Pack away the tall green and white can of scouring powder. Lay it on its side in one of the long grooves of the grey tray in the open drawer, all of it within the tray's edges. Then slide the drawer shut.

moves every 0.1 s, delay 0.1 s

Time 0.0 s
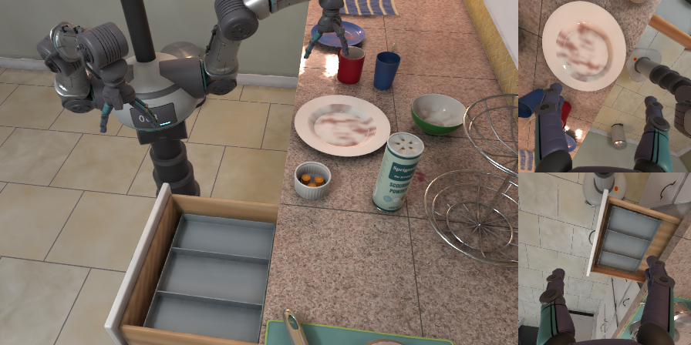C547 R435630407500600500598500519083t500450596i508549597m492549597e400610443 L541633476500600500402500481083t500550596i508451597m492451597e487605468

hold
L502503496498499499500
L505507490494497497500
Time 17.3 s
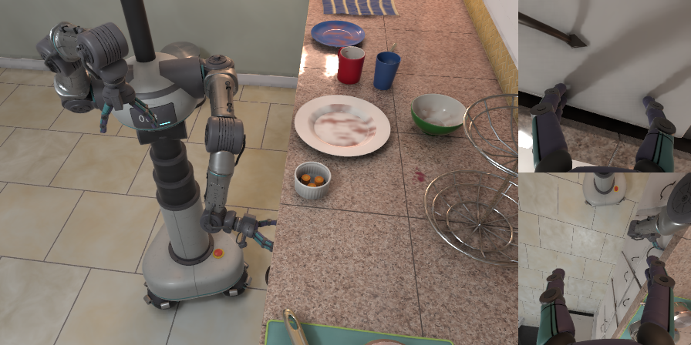C547 R435630406500600500598500519083t500450596i508549597m492549597e400610443 L512718400596517478517524596081t500547596i508455597m492454597e479660431

L511500499
L507500499
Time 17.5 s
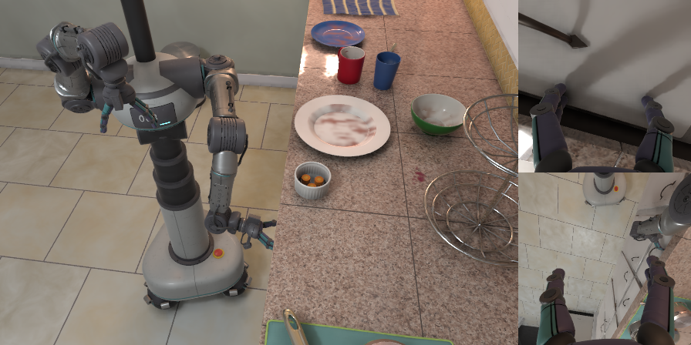C547 R435630406500600500598500518083t500450596i508549597m492549597e400610443 L513718400596518478517524596081t500547596i508455597m492455597e480660432

hold
hold
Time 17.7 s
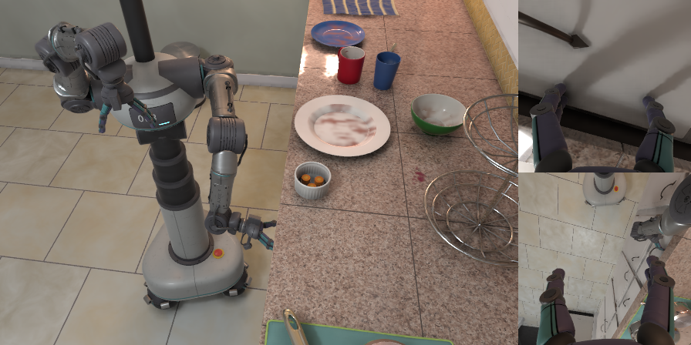C547 R434630406500600500598500518083t500450596i508549597m492549597e399610443 L513718400596518478517524596081t500548596i508455597m492455597e480660432

hold
L492499502t500499501i500498500m500498500
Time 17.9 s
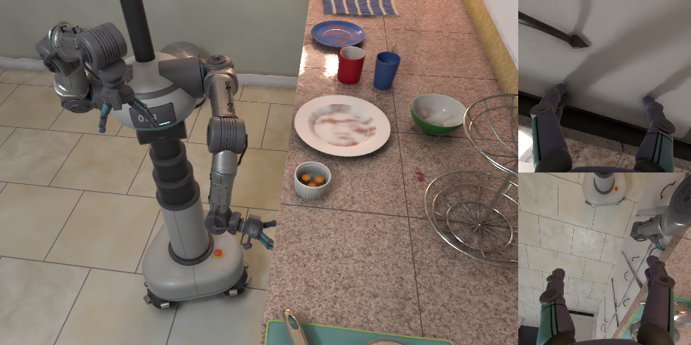C547 R435630406500600500598500518083t500450596i508549597m492549597e400610443 L513718400596518479517524596081t500548596i508455597m492455597e480660432

L477497504t500502501i500496500m500495500
L463496505t500503500m500496500e484497498
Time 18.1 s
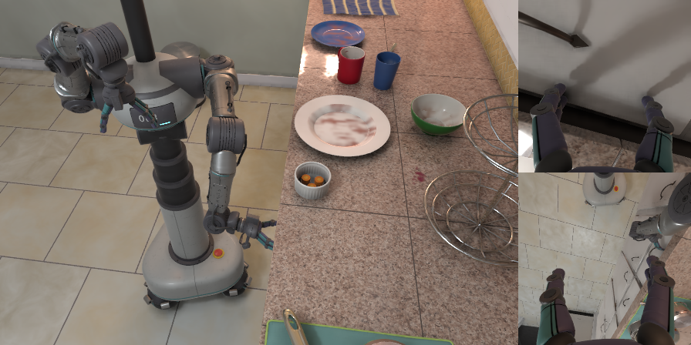C547 R435630406500600500598500519083t500450596i508549597m492549597e400610443 L511718400596518479517524596082t500547596i508454597m492453597e479660431

L458495505e482499498
L466495504500500500500e483498499
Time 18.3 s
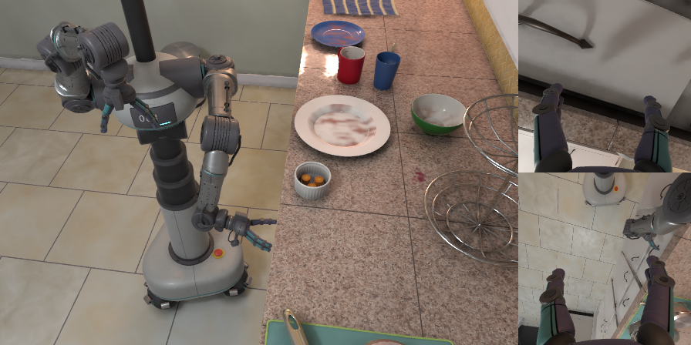C547 R435630407500600500598500519083t500450596i508549597m492549597e400610443 L502717402596518478517524596083t500549596i508451597m492450597e476659431

L476497503m500501500e487498500
L487498502e494500500
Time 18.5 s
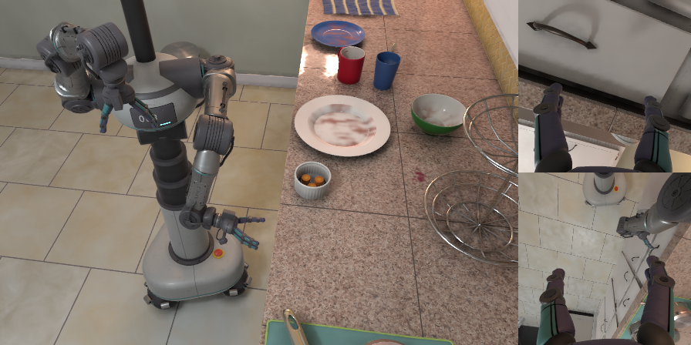C547 R435630406500600500598500518083t500450596i508549597m492549597e400610443 L495716403596518478517524596083t500550596i508451597m492450597e471659431

hold
hold
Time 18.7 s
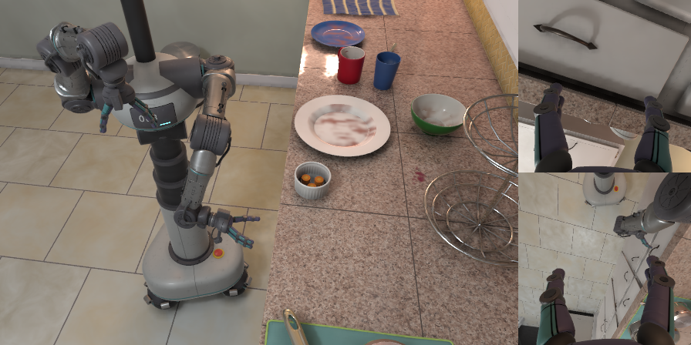C547 R435630406500600500598500519083t500450596i508549597m492549597e400610443 L494716403596518478517524596083t500550596i508451597m492451597e470659431

hold
L500500500
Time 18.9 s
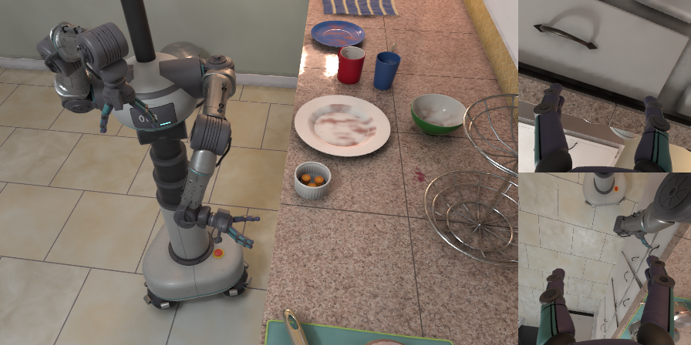C547 R435630406500600500598500519083t500450596i508549597m492549597e400610443 L494716403596518478517524596083t500550596i508451597m492451597e470659431

hold
hold
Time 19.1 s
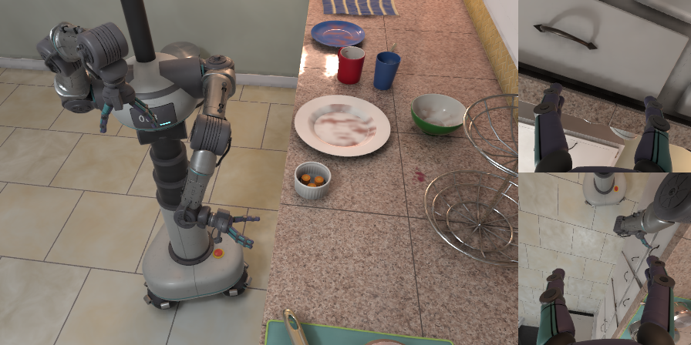C547 R435630406500600500598500519083t500450596i508549597m492549597e400610443 L494716403596518478517524596083t500550596i508451597m492451597e470659431

hold
hold
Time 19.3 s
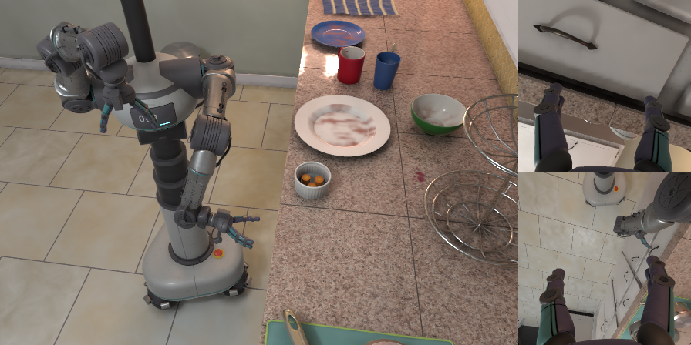C547 R435630406500600500598500519083t500450596i508549597m492549597e400610443 L494716403596518478517524596083t500550596i508451597m492451597e470659431

hold
hold
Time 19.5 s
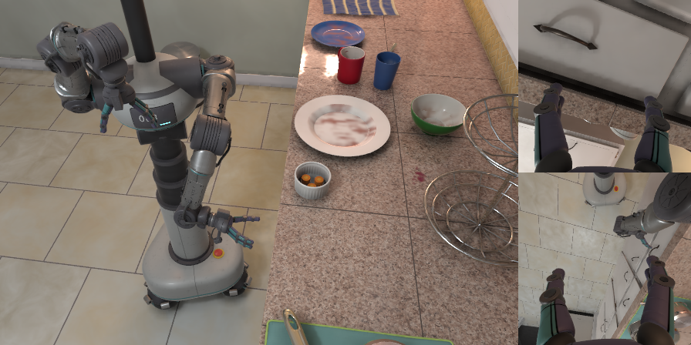C547 R435630406500600500598500519083t500450596i508549597m492549597e400610443 L494716403596518478517524596083t500550596i508451597m492451597e470659431

done
